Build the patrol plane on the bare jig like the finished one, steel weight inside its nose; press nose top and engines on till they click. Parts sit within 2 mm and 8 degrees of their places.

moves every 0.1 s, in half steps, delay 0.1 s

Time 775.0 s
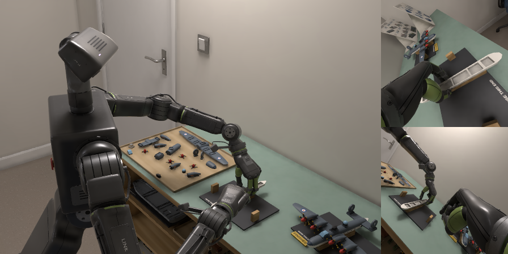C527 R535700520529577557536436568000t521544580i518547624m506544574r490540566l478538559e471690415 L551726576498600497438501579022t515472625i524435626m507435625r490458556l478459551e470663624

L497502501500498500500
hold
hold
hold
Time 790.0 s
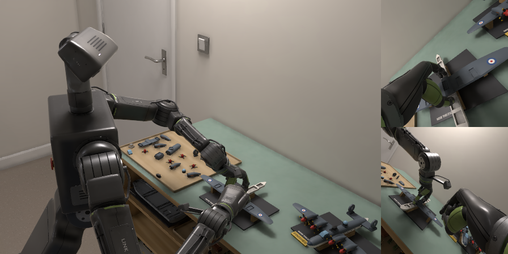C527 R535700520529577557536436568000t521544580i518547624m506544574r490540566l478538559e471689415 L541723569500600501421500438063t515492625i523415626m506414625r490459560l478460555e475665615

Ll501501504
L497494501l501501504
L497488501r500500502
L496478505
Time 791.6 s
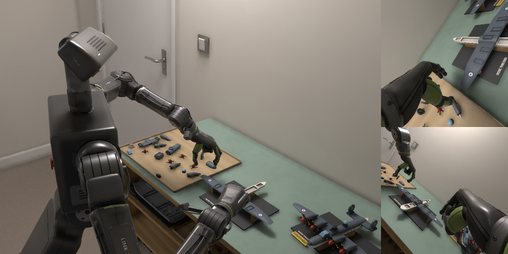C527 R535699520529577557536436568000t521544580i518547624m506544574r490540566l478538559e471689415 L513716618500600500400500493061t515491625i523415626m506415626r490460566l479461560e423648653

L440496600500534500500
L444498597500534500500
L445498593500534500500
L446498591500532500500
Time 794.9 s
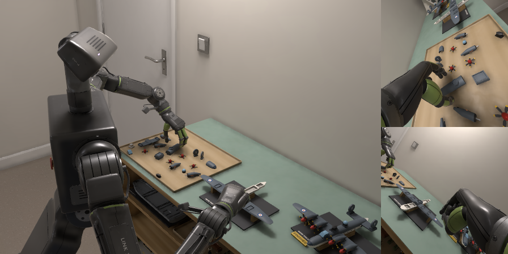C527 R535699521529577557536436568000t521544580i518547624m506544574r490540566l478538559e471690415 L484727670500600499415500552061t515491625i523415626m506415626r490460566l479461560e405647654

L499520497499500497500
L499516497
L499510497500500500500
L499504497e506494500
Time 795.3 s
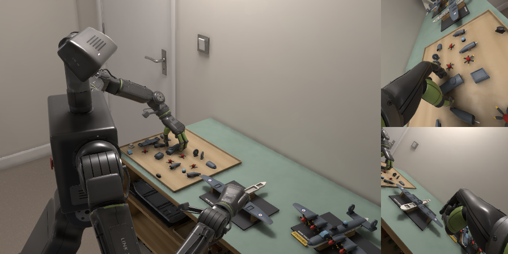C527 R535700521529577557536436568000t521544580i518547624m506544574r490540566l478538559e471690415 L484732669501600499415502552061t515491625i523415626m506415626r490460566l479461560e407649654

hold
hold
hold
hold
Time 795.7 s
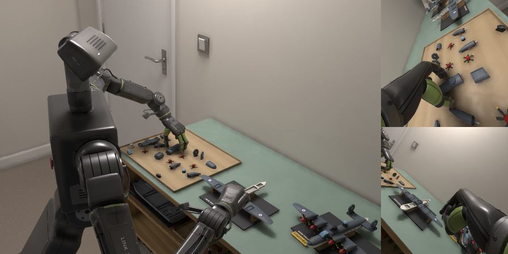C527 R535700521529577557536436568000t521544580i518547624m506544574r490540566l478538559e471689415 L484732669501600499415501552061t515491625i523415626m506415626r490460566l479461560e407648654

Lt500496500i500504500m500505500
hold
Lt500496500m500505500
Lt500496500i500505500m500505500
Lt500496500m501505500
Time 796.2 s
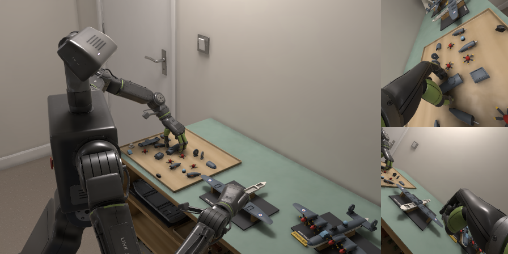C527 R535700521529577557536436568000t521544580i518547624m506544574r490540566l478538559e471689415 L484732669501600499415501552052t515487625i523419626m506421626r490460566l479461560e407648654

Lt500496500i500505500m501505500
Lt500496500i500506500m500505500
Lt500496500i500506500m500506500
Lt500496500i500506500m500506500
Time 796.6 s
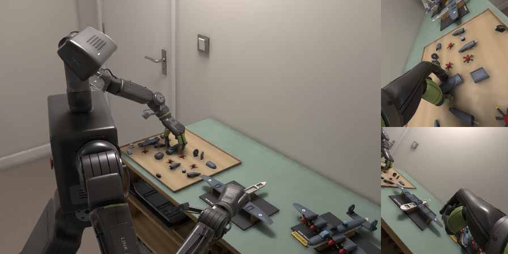C527 R535699521529577557536436568000t521544580i518547624m506544574r490540566l478538559e471689415 L484732669501600499415501552042t515483625i523425626m507426626r490460566l479461560e407648654

Lt500495500i500507500m500506500
Lt500495500i500507500m500506500
Lt500495500i500507500m500506500
Lt500495500i500507500m500506500
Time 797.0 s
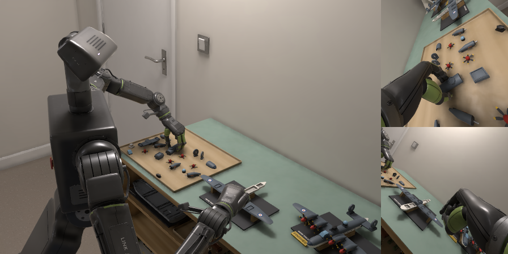C527 R535699521529577557536436568000t521544580i518547624m506544574r490540566l478538559e471689415 L484732669501600499415501552027t515477625i523435626m506435626r490460566l479461560e407648654

Lt500499500i500502500m500503500
Lt500492498i500504498m500503498l500499499
L498498499t501485496i499506497m499505497r500500497l500500498
Lt502480494i499509496m499507496l501500497
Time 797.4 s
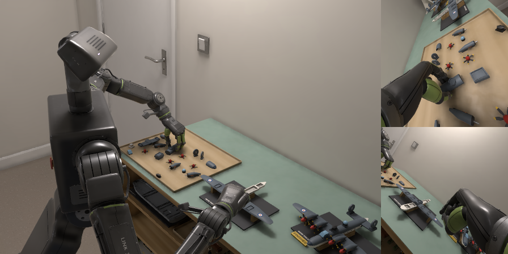C527 R535700521529577557536436568000t521544580i518547624m506544574r490540566l478538559e471689415 L484732669501600499415501552025t515477625i524437626m507437626r490460566l479461559e407648654

Lt502481495i499509497m499508497r500500497l501499497
Li499510497r500500497l501499497
Lm500509497r500500497
Lr500500497l500500498
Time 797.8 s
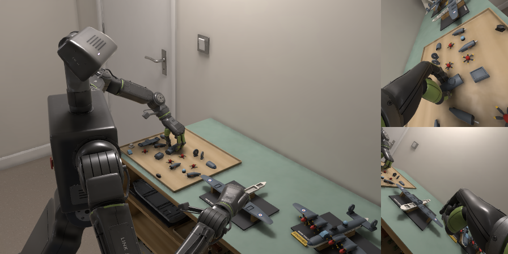C527 R535699521529577557536436568000t521544580i518547624m506544574r490540566l478538559e471689415 L484732670501600499415501552023t515475624i524437625m506437625r490460561l479460555e408648654

L499496497
L499490497r500499497l500500498
L499480497
L502464494
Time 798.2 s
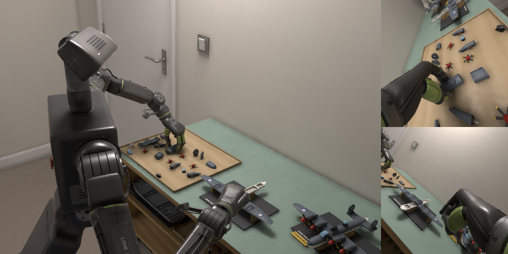C527 R535700521529577557536436568000t521544580i518547624m506544574r490540566l478538559e471689415 L484732669501600499415501552023t515475624i524437625m506437625r490459558l479460553e407648654

L506450489r499499498l500499499
L520440473500502500500
L536440454500506500500
L555452431500508500500r500498499l500499499
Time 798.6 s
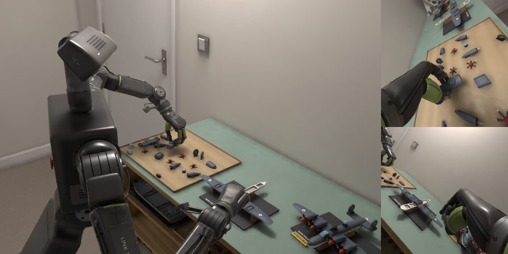C527 R535699521529577557535436568000t521544580i518547624m506544574r490540566l478538559e471689415 L487721666501600499416501553023t515475624i524437625m506437625r490459556l478459552e405645654

L572468413500510500500
L583484400500512500500
L585494395500512500500e575504500
L586496393500512500500
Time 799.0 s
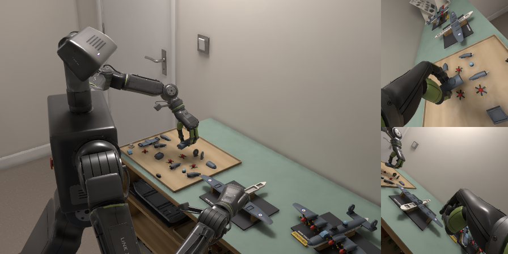C527 R535700521529577557536436568000t521544580i518547624m506544574r490540566l478538559e471689415 L502716647500600499420501560023t515475624i524437625m506437625r490457556l478458551e416646654

L585496395500512500500
L583498394500512500500
L585498395503512499500e599506474
L585496395503512499500e602500467
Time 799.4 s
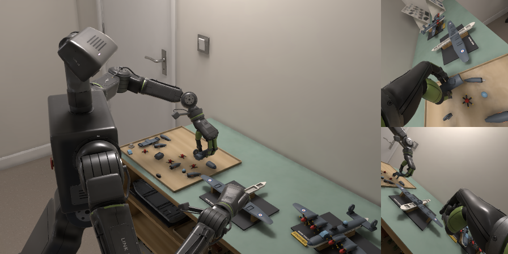C527 R535699521529577557536436568000t521544580i518547624m506544574r490540566l478538559e471689415 L521716624499600499426500567023t515475624i524437625m506437625r490457556l478458551e436647650

L585496395500514500500e603502457
L584498397500514500500e600508447
L584496397501512498500e602508437
L581496400501512498500
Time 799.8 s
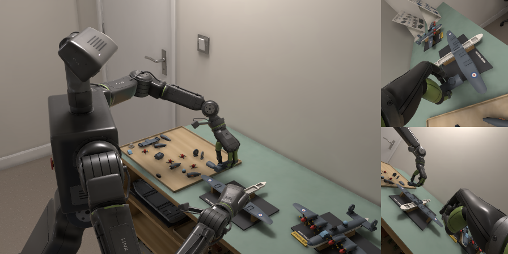C527 R535700520529577557536436568000t521544580i518547624m506544574r490540566l478538559e471690415 L537716605499600500432499573023t515475624i524437625m506437625r490457556l478458551e453648643

L574498408501510498500
L560504424501508498500
L544508444501506498500
L524516468500504500500
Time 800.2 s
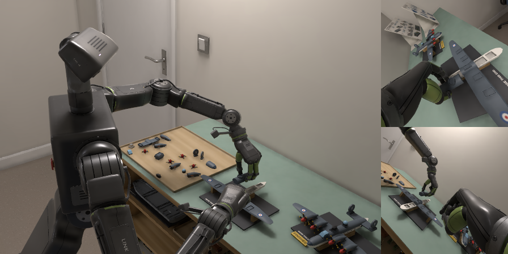C527 R535700520529577557536436568000t521544580i518547624m506544574r490540566l478538559e471690415 L554717583499600500438499579023t515475624i524437625m506437625r490457556l478458551e473651625

L511520487
L503518497
L498512499501500498500
hold
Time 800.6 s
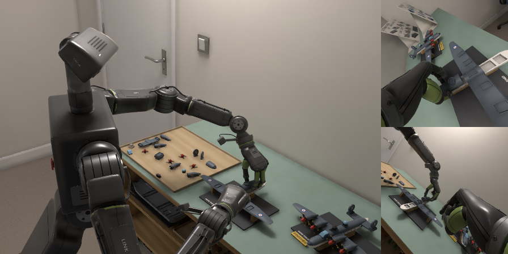C527 R535700520529577557536436568000t521544580i518547624m506544574r490540566l478538559e471690415 L557720580499600500439499579023t515475624i524437625m506437625r490457556l478458551e475654621

hold
hold
hold
Lt503482495i498510497
L496498505
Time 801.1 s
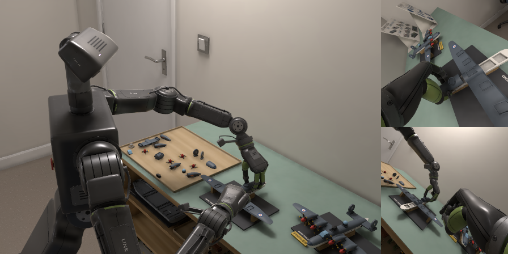C527 R535700520529577557536436568000t521544580i518547624m506544574r490540566l478538559e471690415 L557721580499600501439499579023t515475624i524437625m506437625r490457556l478458551e475654621

hold
hold
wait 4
L496498499500502500500
L495500496498504499500
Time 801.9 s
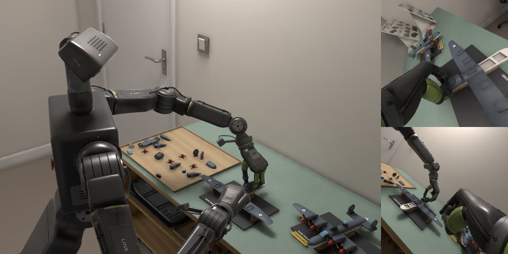C527 R535700520529577557536436568000t521544580i518547624m506544574r490540566l478538559e471690415 L557721581499600501439499579023t516475624i524437625m506438625r490457556l478458551e474654621

L496502494
L495502496499502497500e505496498
L494504498501502498500e503500497
L496504501e501506496
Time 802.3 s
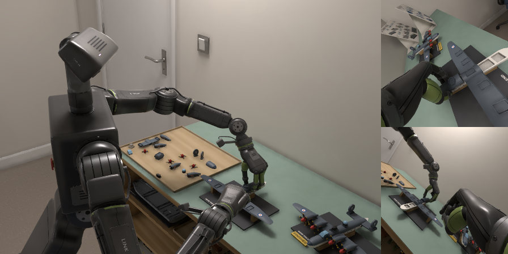C527 R535699520529577557536436568000t521544580i518547624m506544574r490540566l478538559e471689415 L556722579500600500441500581023t516475624i524437625m506438625r490457556l478458551e475655621

L496508501e501506496
L498506499
L498506499
L497504501
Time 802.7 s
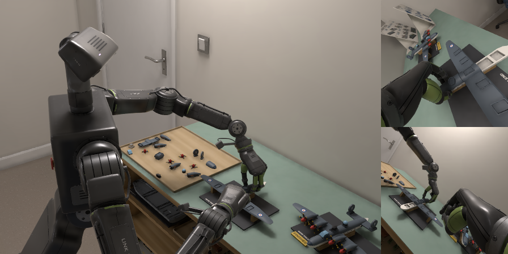C527 R535700520529577557536436568000t521544580i518547624m506544574r490540566l478538559e471689415 L556724579500600500441500581023t516475624i524437625m506438625r490457556l478458551e475656621

L497502501t501482495
hold
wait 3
Lt500491498i499505499m500504498
Lt501500500i500501500m500501500
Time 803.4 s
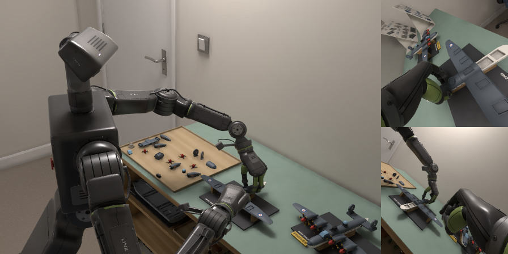C527 R535700520529577557536436568000t521544580i518547624m506544574r490540566l478538559e471689415 L556725579500600500441500581023t516476624i524437625m506438625r490457556l478458551e475656621

Lt500502500i500498500m500498500
Lt500504500i500496500m500496500
Lt500508500i500488500m500487500r500501502l500501501
Lt499507500r500504503l500500503
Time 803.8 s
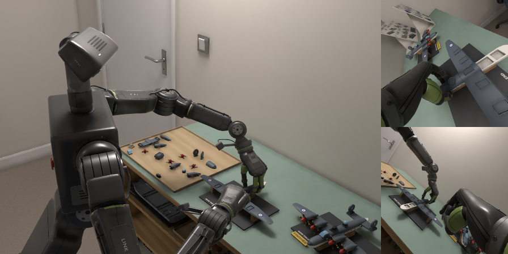C527 R535700520529577557536436568000t521544580i518547624m506544574r490540566l478538559e471689415 L556725579500600500441500581034t516480624i524432626m507432625r490457556l478458551e475656621

Lt499501500i500493500m500493500r500501505l500501503
Lr500501504l501502506
Lr500499505
Ll500500503
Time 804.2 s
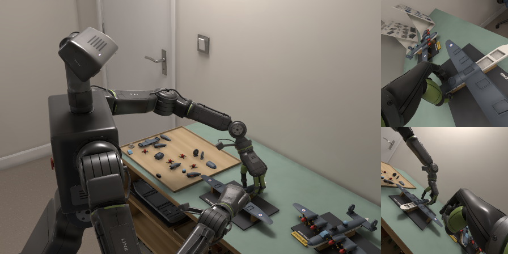C527 R535700520529577557536436568000t521544580i518547624m506544574r490540566l478538559e471689415 L556725579500600500441500581042t515482624i524425626m507425626r490459562l478461557e475656621

L496494501r500500503l500500502
L496488501r500500502
L495478502
L491466507r500501501l501500501
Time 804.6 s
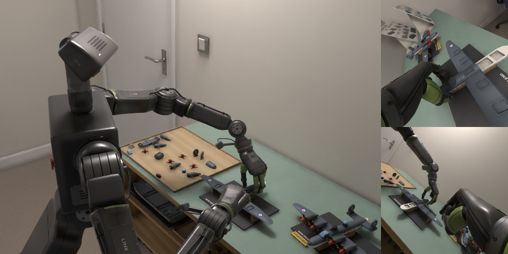C527 R535700520529577557536436568000t521544580i518547624m506544574r490540566l478538559e471689415 L556724579500600500441500581042t515482624i524425626m507425626r490459565l478461559e474655621

L479462522r500501501
L464466540
L444478560
L429490578497498501500e431488566
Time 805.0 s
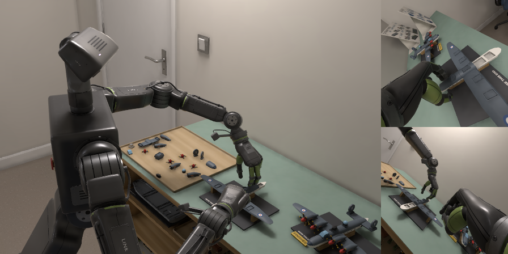C527 R535700520529577557536436568000t521544580i518547624m506544574r490540566l478538559e471689415 L549716587500600501441500581042t515481624i524425626m507425626r490460566l479461560e467651631

L418498590e420488567
L413498594500498500500
L412498596
L413498594499498502500
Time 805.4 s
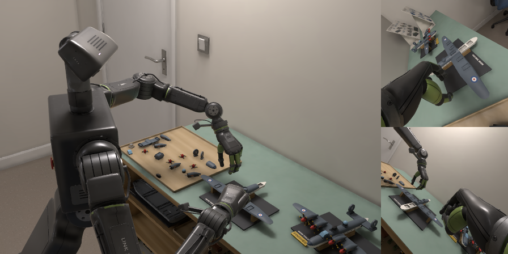C527 R535700520529577557536436568000t521544580i518547624m506544574r490540566l478538559e471689415 L532716608501600500440500580042t515482624i524425626m507425626r490460566l479461560e448649645

L413498594
L413500594e414490531
L415498594500498500500
L415498593
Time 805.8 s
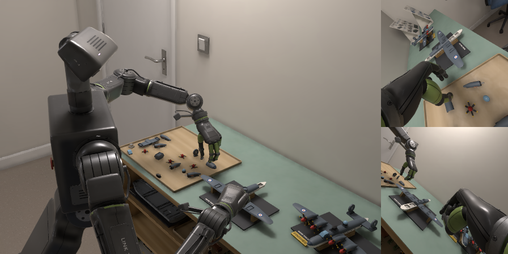C527 R535700521529577557536436568000t521544580i518547624m506544574r490540566l478538559e471690415 L513716628501600500439500579042t515482624i524425626m507425626r490460566l479461560e429648652

L415498594
L413498594499498502500
L413498594
L415498593502498501500
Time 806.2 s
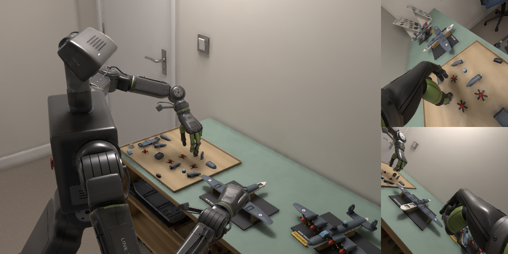C527 R535699521529577557535436568000t521544580i518547624m506544574r490540566l478538559e471690415 L495716649500600499438501578042t515482624i524425626m507425626r490460566l479461560e413647654

L415498593502498501500
L415498593
L415498593
L413504592499498502500e485492499
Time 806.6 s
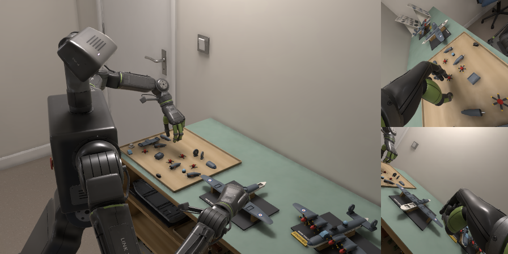C527 R535699521529577557536436568000t521544580i518547624m506544574r490540566l478538559e471690415 L477717670500600500437500578042t515482624i524425626m507425626r490460566l479461560e404645654

L419512588
L430520577502498501500
L445530557
L463534538
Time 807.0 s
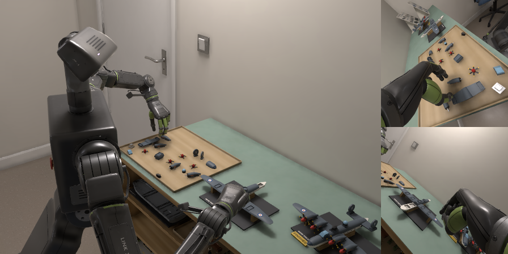C527 R535699521530577557536436568000t521544580i518547624m506544574r490540566l478538559e471690415 L462721687500600500436501577042t515482624i524425626m507425626r490460566l479461560e406647654

L481528518
L491518507
L497508501
L499502497
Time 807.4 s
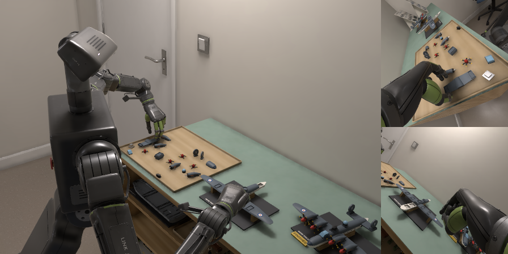C527 R535699521529577557536436568000t521544580i518547624m506544574r490540566l478538559e471689415 L460726690500600500436500577042t515481624i524425626m507425626r490460566l479461560e410650654

hold
hold
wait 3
L501496496
L502496494
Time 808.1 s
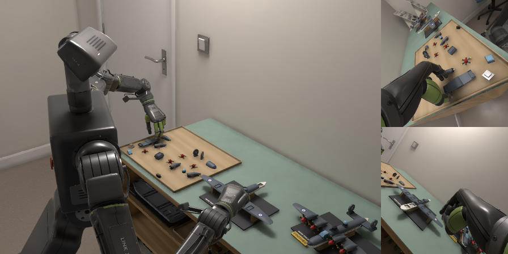C527 R535699521529577557536436568000t521544580i518547624m506544574r490540566l478538559e471690415 L460727689500600500436500577042t515481624i524425626m507425626r490460566l479461560e409650654

hold
hold
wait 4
L499500497
L499504497
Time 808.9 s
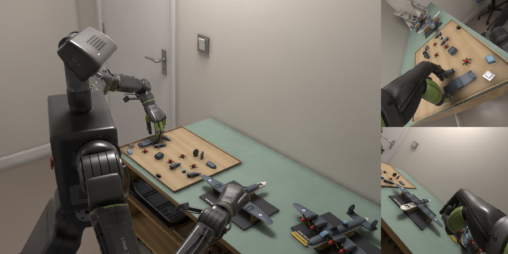C527 R535699521529577557536436568000t521544580i518547624m506544574r490540566l478538559e471690415 L460726689500600500436500577042t515481624i524425626m507425626r490460566l479461560e409650654

L498512499499500497500
L498518499
L499520497
L499518497
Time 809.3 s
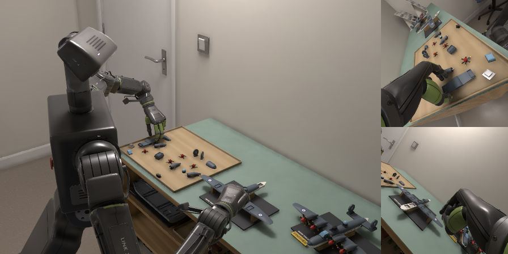C527 R535700521529577557536436568000t521544580i518547624m506544574r490540566l478538559e471690415 L460730689501600499436501577042t515481624i524425626m507425626r490460566l479461560e412653653

L499512497
L499506497
hold
hold
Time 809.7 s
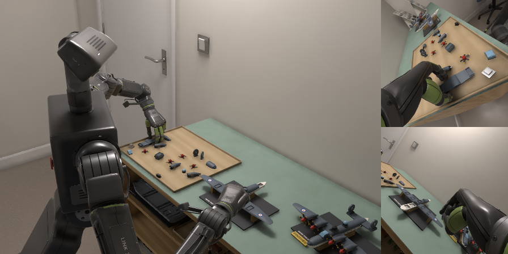C527 R535699521529577557536436568000t521544580i518547624m506544574r490540566l478538559e471690415 L460733689501600499436501577042t515481624i524425626m507425626r490460566l479461560e413654653

hold
Lt500495500i500506500m500506500
hold
Lt500495500i500506500m500506500
Lt500496500i500506500m500506500
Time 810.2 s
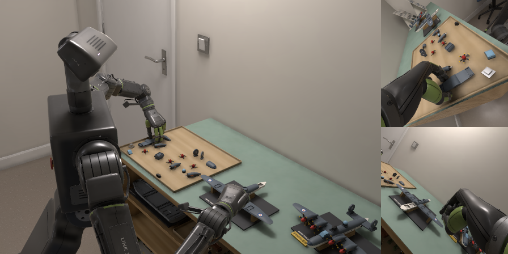C527 R535699521529577557536436568000t521544580i518547624m506544574r490540566l478538559e471690415 L460733689501600499436501577031t515477624i524431626m507431626r490460566l479461560e413654653

Lt500496500i500506500m500506500
Lt500495500i500507500m500506500
Lt500499499i500503499m500501499
Lt500492498i499504498m500503498r500500499l500500499
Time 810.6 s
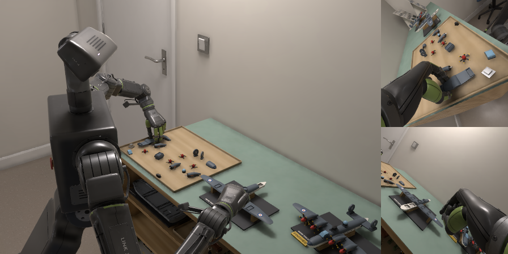C527 R535699521529577557536436568000t521544580i518547624m506544574r490540566l478538559e471690415 L460733689501600499436501577026t515476625i524435626m507436626r490460566l479461560e413654653

Lt501485496i499506497m499505497r500500497l500500497
Lt502480495i498509498m499508497
Lr500500497l501500497
Lr500500497l501499498
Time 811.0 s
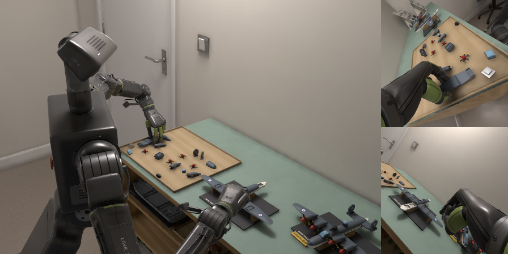C527 R535699521529577557536436568000t521544580i518547624m506544574r490540566l478538559e471690415 L460733689501600499436501577024t515474624i524435626m506436625r490460563l479461557e413654653

L499498497t502483495i499510497l501499498
Lr500500497l500500498
hold
Lt502487496m500506498r500499497l500500498
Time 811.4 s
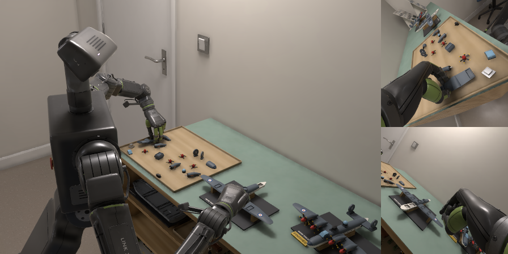C527 R535699521529577557536436568000t521544580i518547624m506544574r490540566l478538559e471690415 L460733689501600499436501577016t514470623i524438625m506439624r490460560l479460554e413654653

L499498497
L499492497
L499482497t502486496i499508498m500506498r499499498l500499498
L501464496500498500500
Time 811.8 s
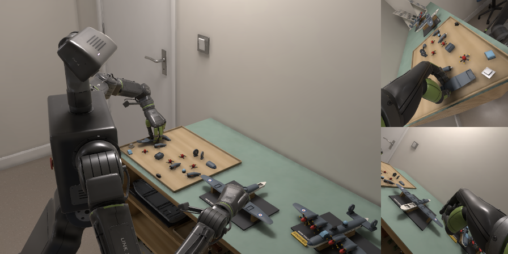C527 R535700521529577557536436568000t521544580i518547624m506544574r490540566l478538559e471690415 L460731689501600499436501577016t514470623i524439625m506439624r490459557l479460552e412653653

L506448489500496500500
L522440476500490500500r500498499l500499499
L540440459500482500500
L564452440500472500500
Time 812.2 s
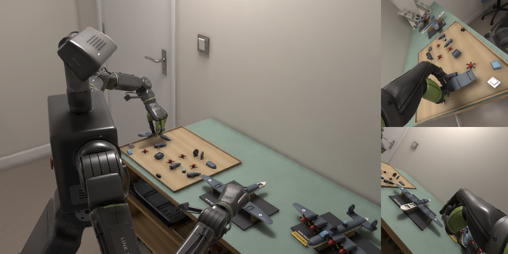C527 R535699521529577557535436568000t521544580i518547624m506544574r490540566l478538559e471689415 L465720685501600500430501572016t514470623i524439625m506440624r490457556l478458551e403646654

L581466425503466499500
L590482416503462499500
L596492412502458501500
L599496408500458500500
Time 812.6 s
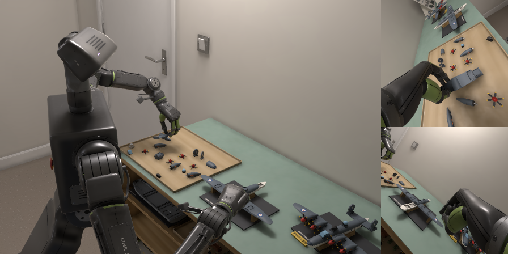C527 R535699521529577557536436568000t521544580i518547624m506544574r490540566l478538559e471689415 L481716670500600501415499553016t514470623i524439625m506440624r490457556l478458551e399643653

L599496408501458498500t502484496i498508498m499507498
L593496413500458500500e545502506
L590498416500460500500
L590496418502460501500
